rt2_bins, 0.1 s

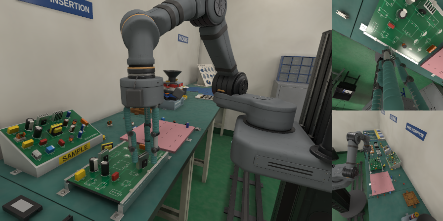R 358 285 103, -7 0 -100, 96 -26 -7, 40. Base. Camera 152 669 353, 36 -89 -28, -92 -39 5

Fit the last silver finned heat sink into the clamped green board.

0 134 125 129 126 127 101 181 128 128 128
